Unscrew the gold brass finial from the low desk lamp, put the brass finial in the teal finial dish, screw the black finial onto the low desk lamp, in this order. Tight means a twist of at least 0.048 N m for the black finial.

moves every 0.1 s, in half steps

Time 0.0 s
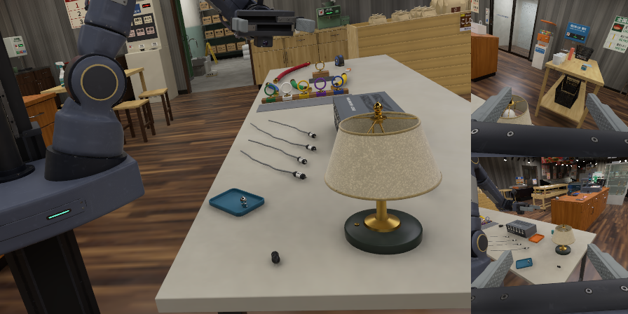C519 R409489355589517543545495411110e316440383 L519507430517507402403484482110e460444472

R498500502 L498498500
L498500500500502498500
L496504496505506494500
R498498500 L493510487509514487500
L488518479516526477500
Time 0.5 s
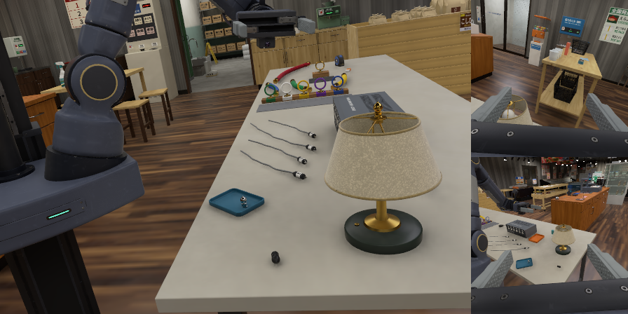C519 R409489355589517543545495411110e316440383 L518508428510511401401492489110e460445472

L487526473521536468500
L485534468524546458500e529514495
L485544466527554448500e535516489
L489552469528564440500e540520484
L497554474528572434500e542522480
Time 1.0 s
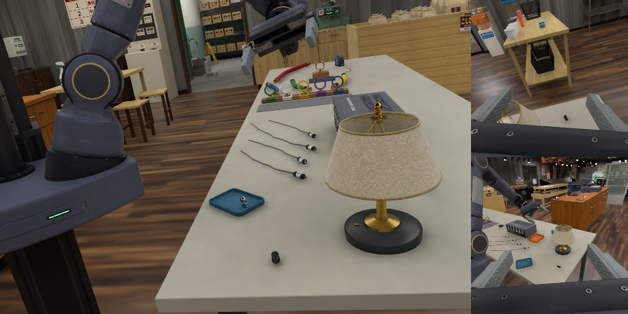C519 R409489355589517543545495411110e316440383 L516520420474538411414533539110e468448470

L506558475527582428500e545522472
L520554478523584426500e542520464
L534552477521588424500e538522455
L546540476521590426500e533520449
L559530472521592428500e530518441
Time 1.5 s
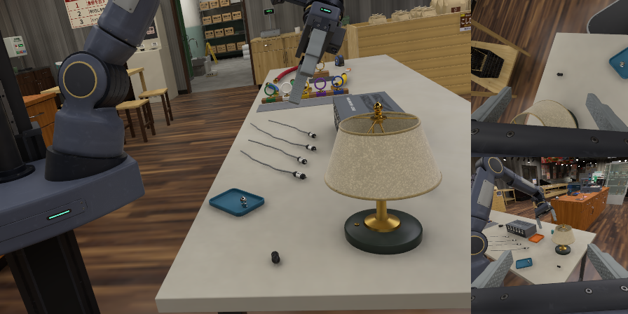C519 R409489355589517543544495411110e316440383 L525533413458578454501551586110e479455460

L568514466521590432500e524516438
L572502463518584437500e516514439
L568488458517576445500e510512443
L563480456517568451500e505510444
L552474457516558459500
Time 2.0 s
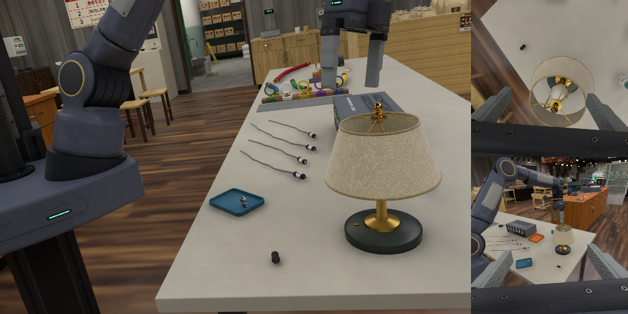C519 R409489355589517543545495411110e316440383 L543532402485599491577517562110e484458445

L542474464513546467500
L531476471510532475500
L518484484508518485500
L507490493503508492500
L500496500500502498500
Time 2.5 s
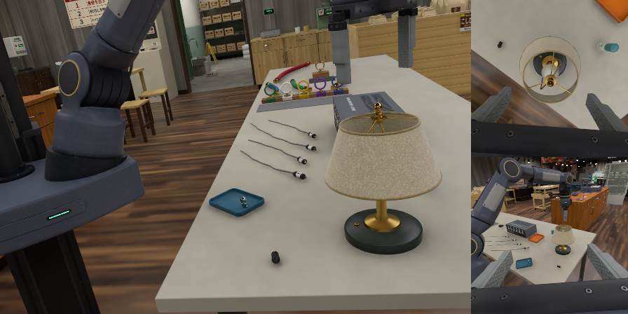C519 R409489355589517543545495411110e316440384 L549528396500600500590500544110e483459438

hold
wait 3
L496498502
hold
L496496502
hold
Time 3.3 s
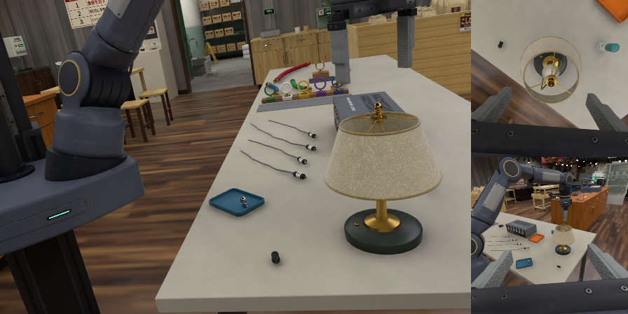C519 R409489355589517543545495411110e316440383 L549528396500600500590500544110e483459438

L498498502
L498500502500500500479
L498506502500510500500
L500516504500522500460
L500524504500530500462
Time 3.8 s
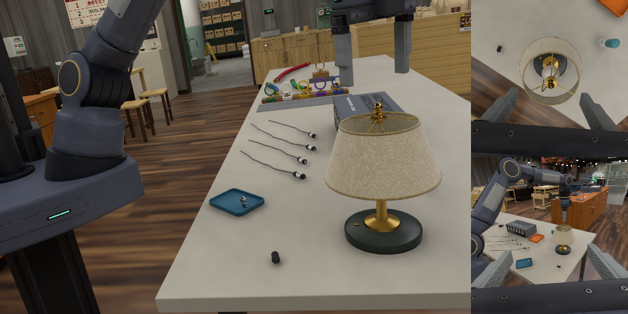C519 R409489355589517543545495411110e316440383 L549530397500600500594500535083e483459439

L500528502500532500460
L500528502500532500469
L500526502500534500462
L500526502500534498500
L498526502500532500500
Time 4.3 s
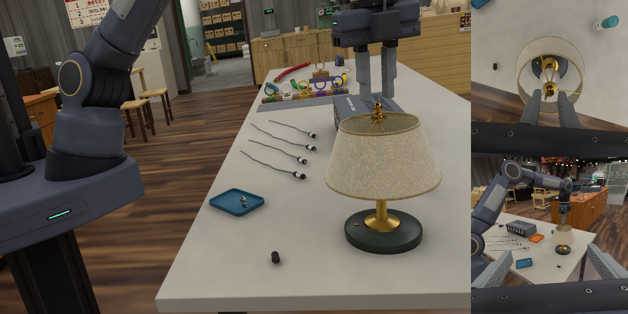C519 R409489355589517543545495411110e316440383 L549538397500600501600500505024e485461439

L498526502498530500500
L500522502498528500500
L498514502500520498500
L498504502
hold
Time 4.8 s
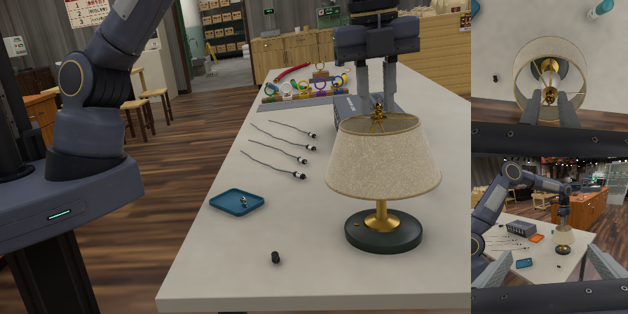C519 R409489355589517543545495411110e316440383 L549542397500600500599500488024e487462440

L498498502500500500476
hold
hold
hold
hold
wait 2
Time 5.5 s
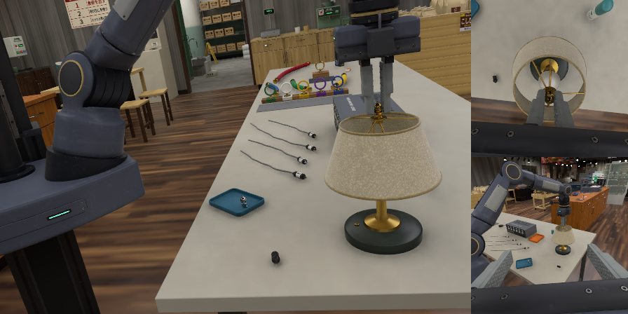C519 R409489355589517543545495411110e316440383 L549542397500600500599500488013e487462440

L496498502500486500500
L496498502500466500500
L496498502500436500500
L498498502500410500500
L498498502500396500500
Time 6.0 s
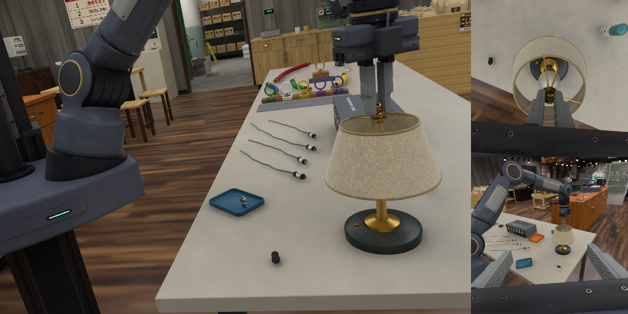C519 R409489355589517543545495411110e316440384 L549542397500600500596500530013e486462438

L498498502500394500500
L498498502500396500500
L498498502500394500500
L498498502500394500500
L498498502500394500500
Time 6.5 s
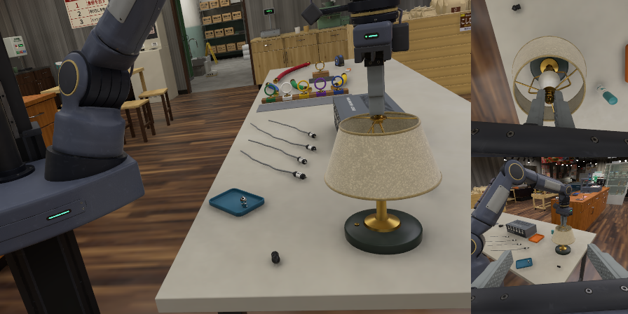C519 R409489355589517543545495411110e316440384 L549542397500600500528500596013e484461434

L498498502500394500500
L500496502500392500500
L500496502500394500500
L500496504500392498500
L500496504500392498500
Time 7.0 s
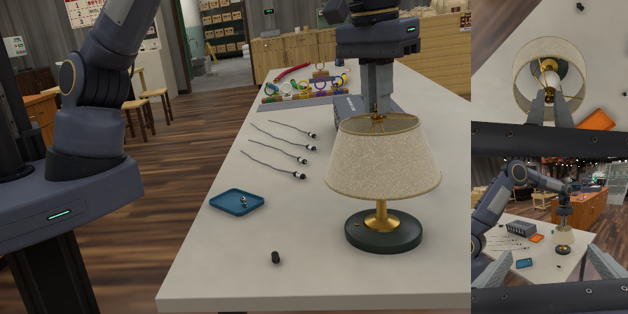C519 R409489355589517543545495411110e316440384 L549542397500600500437500577013e481460429

L498496504500394500500
L498496504500392500500
L498496504500394500500
L498496504502394500500
L497496506502396500500
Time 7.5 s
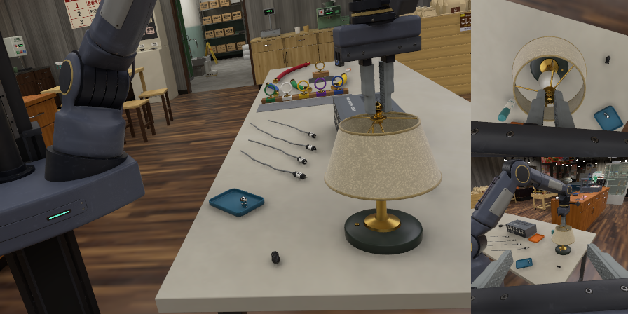C519 R409489355589517543545495411110e316440384 L549542397500600500400500490013e479461424

L497496506502394500500
L496496504500394500500
L496496504500424500500
L496496504502468500500
L496496504502494500500
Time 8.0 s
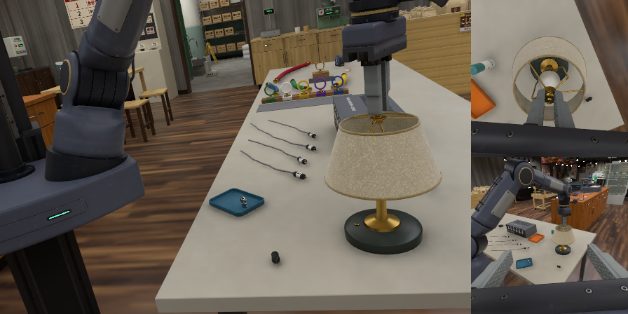C519 R409489355589517543545495411110e316440384 L550542397500600500432500427013e477461420

hold
L496496504500500500511
hold
hold
hold
hold
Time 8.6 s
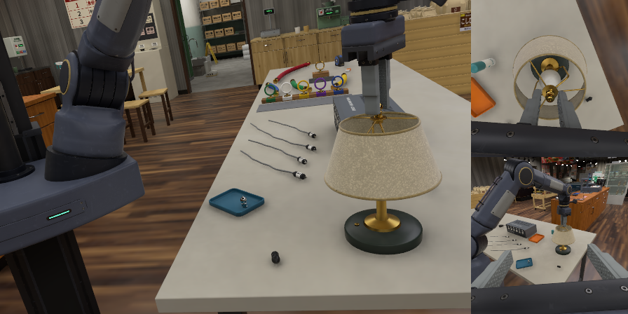C519 R409489355589517543545495411110e316440384 L549542397500600500433500426024e477461420

hold
L498500500500502500500
L498500502500534500500
L498498502500578500500
L498498502500604500500
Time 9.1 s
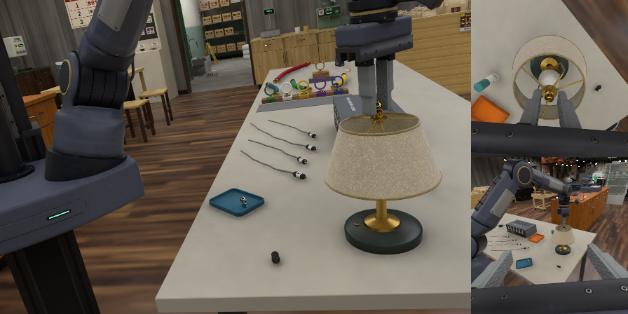C519 R409489355589517543545495411110e316440384 L549542397500600500411500455024e478461421

L500498502500610500500
L498498502500612500500
L498498502500612500500
L498498500500612500500
L498498500500610500500
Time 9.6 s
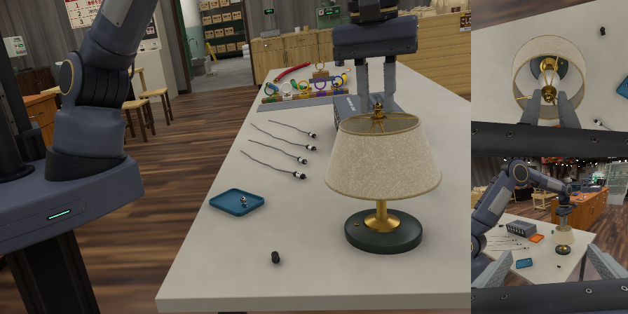C519 R409489355589517543545495411110e316440383 L549542397500600500415500553024e480460427

L498498502500612500500
L498498502500614500500
L498498502500612500500
L498498500500612500500
L498498500500612500500
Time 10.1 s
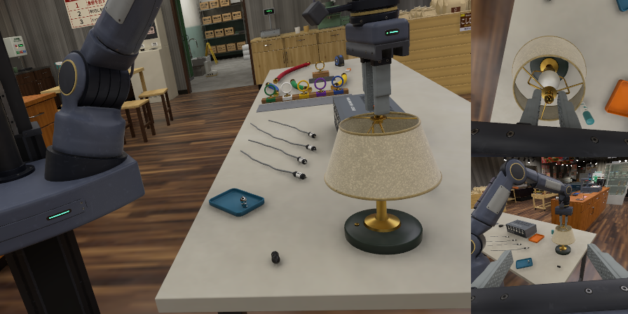C519 R409489355589517543545495411110e316440383 L549542397500600500503500600024e482460432

L500498502500612500500
L498498502500612500500
L498498502500612500500
L498498502500610500500
L498498502500614500500
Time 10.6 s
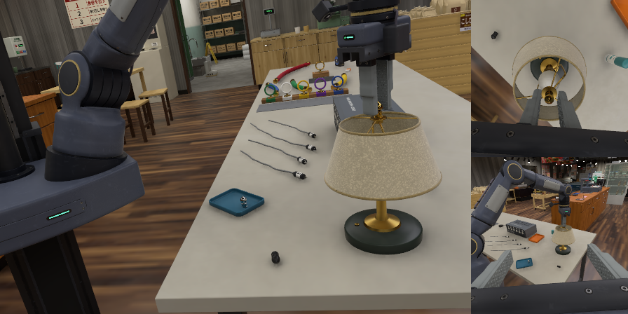C519 R409489355589517543545495411110e316440383 L549542397500600500587500550024e485461436

L498498500500614500500
L498498502500610500500
L498498502500612500500
L498498502500612500500
L498498500500610500500
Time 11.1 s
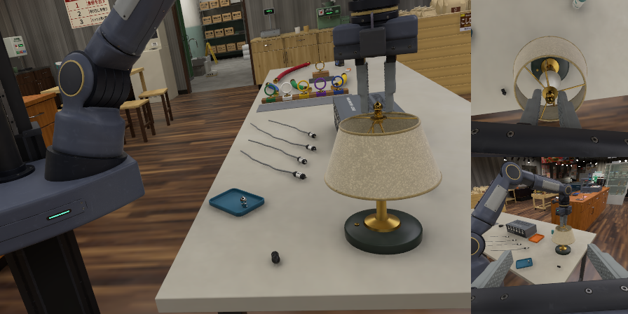C519 R409489355589517543545495411110e316440383 L549542397500600500587500452024e487463440

L498498500500612500500
L498498502500612500500
L498498502498614500500
L498500500498610500500
L498500502500610500500
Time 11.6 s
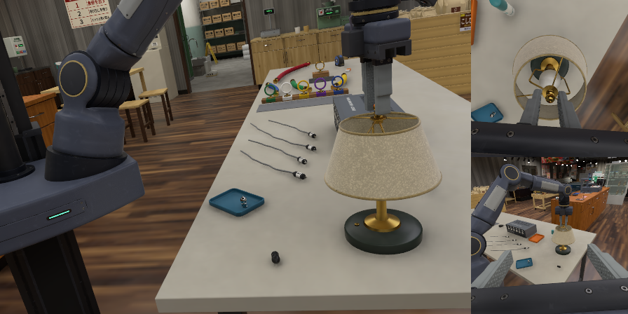C519 R409489355589517543545495411110e316440383 L549542397500600500504500400024e489465444

L498498502500580498500
L498496502500534498500
hold
L498498500500500500476
hold
hold
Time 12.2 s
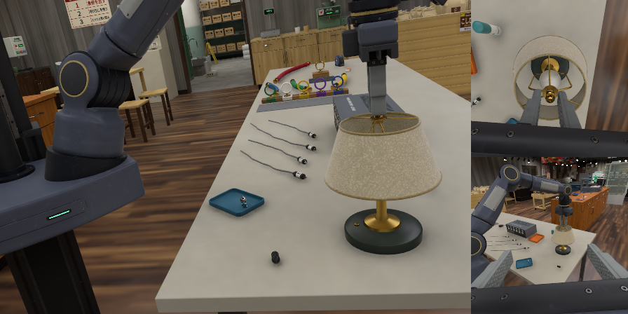C519 R409489355589517543545495411110e316440383 L549542397500600500478500402024e490465445

hold
hold
hold
L498498502500498500500
L498498502500466500500
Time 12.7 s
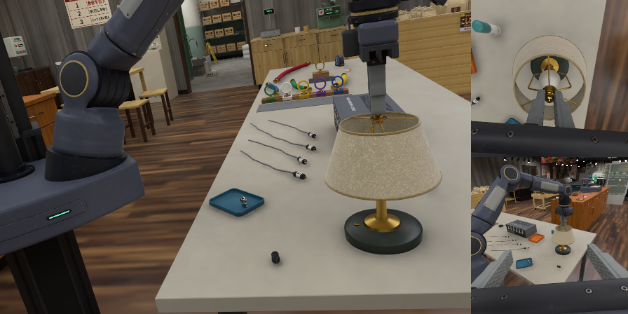C519 R409489355589517543545495411110e316440384 L549542397500600500482500402013e490465445

L498498502500422500500
L498498502500396500500
L498498502500388500500
L498498504500388500500
L498498504500388500500
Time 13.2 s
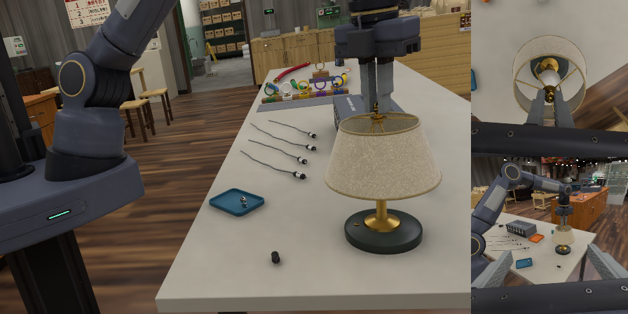C519 R409489355589517543545495411110e316440384 L549542397500600500569500428013e488463442

L498498504500386500500
L498498504500384500500
L498498504500388500500
L498498504502388500500
L498498504502386500500
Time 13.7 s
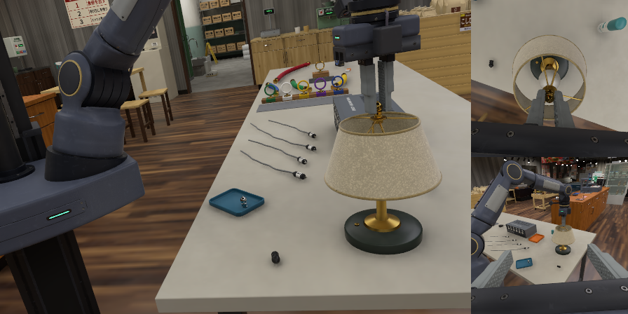C519 R409489355589517543545495411110e316440384 L549542397500600500597500524013e486462438

L498498504500386500500
L496498504500386500500e495498489
L496498504500386500500
L496498504500386502500
L496498504500386502500
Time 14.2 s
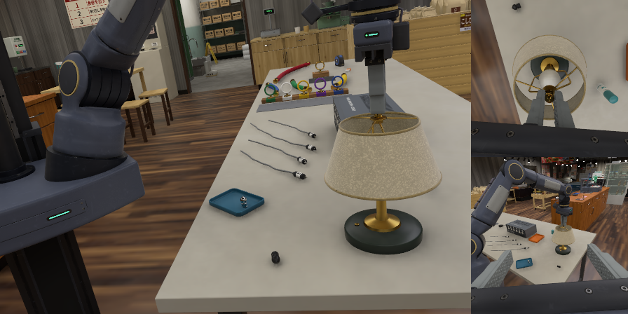C519 R409489355589517543545495411110e316440384 L550542397500600500528500596013e484461434

L496498504500386500500
L496498504502386500500
L496498504500386502500
L496498504500386502500
L496498502500386500500
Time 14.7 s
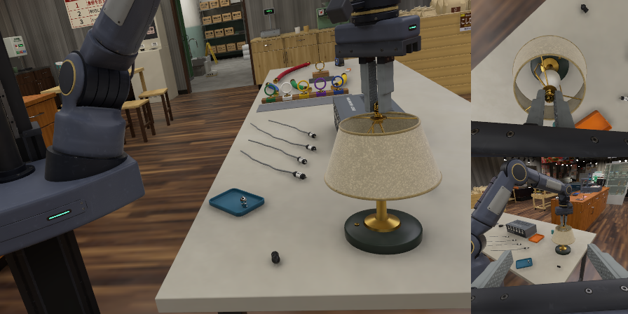C519 R409489355589517543545495411110e316440384 L550542397500600500432500573013e481460430

L496498502502386500500
L496498502500386500500
L496498502500388500500
L496498502500384500500
L498498502500384500500
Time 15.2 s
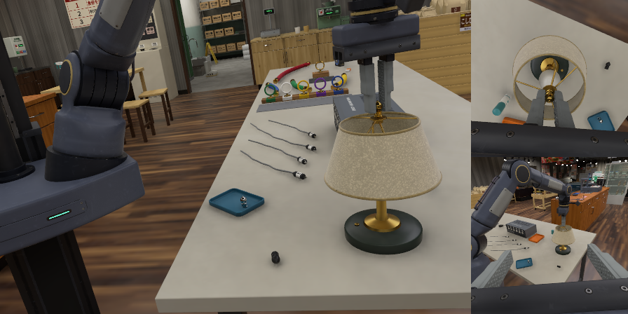C519 R409489355589517543545495411110e316440384 L549542397500600500402500478013e479460424

L498498502500384500500
L498498502500388500500
L498498502500420500500
L498498502500464500500
hold
